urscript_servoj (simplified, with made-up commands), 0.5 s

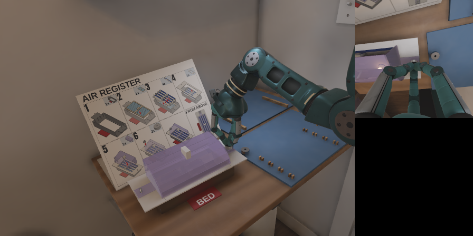R joints -6 -6 112 35 -82 128, 370 98 86, -1 5 -100, -49 -87 -3, 0, tips 0 -8 153, 7 4 152, -6 3 152. Torso joints 803. Base. Camera -157 422 525, 83 -27 -49, -37 -92 -12
servoj([-0.0999, -0.1031, 1.9563, 0.6023, -1.4293, 2.2400])
rq_move(255)
set_thumb([0.000, -0.008, 0.153])
set_index([0.007, 0.004, 0.152])
set_middle([-0.006, 0.003, 0.152])
set_torso([0.803])
set_base([0.000, 0.000, 0.0000])

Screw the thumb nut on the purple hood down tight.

servoj([-0.2227, -0.1755, 2.0039, 0.2659, -1.1580, 2.8156])
rq_move(184)
set_thumb([0.000, 0.021, 0.132])
set_index([-0.028, -0.016, 0.120])
set_middle([0.029, -0.017, 0.119])
